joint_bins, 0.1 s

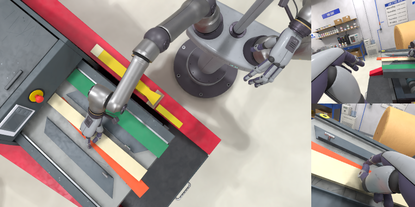R joints 1 50 42 -19 45 24, 759 -333 1009, 16 26 -95, 94 -34 6, 0, tips 36 86 104, 29 124 133, 6 28 84, -11 25 77. L joints -84 -12 121 -63 78 107, 271 41 1275, 41 -32 -86, -91 -20 -36, 106, tips 17 12 136, 28 -115 137, 5 -116 138, -18 -116 134. Camera 580 -147 2075, -5 -4 -100, -48 88 -1

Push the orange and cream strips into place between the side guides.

128 128 130 127 126 129 0 128 128 128 128 128 128 128 128 128 128 128 128 128 128 128 128 128 128 255 128 128 128 128 128 128 128 128 128 128 128 128
